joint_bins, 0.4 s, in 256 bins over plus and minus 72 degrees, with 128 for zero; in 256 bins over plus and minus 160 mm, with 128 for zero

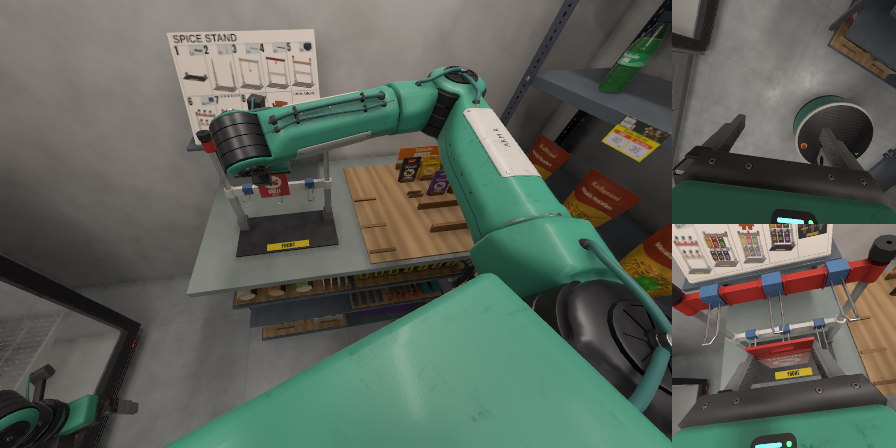R joints 100 27 -91 117 56 -101 103, 596 -82 1170, 67 -20 -71, -29 -96 0, 75. L joints 66 86 -106 124 63 -58 46, 343 439 823, 0 0 -100, 0 -100 0, 110. Torso joints 700. Base. Head -26 49. Camera 125 -32 1488, 59 -29 -75, -43 -90 0

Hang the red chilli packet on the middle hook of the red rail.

128 128 128 126 128 128 127 166 128 128 128 128 128 128 128 255 128 128 128 128 128 128
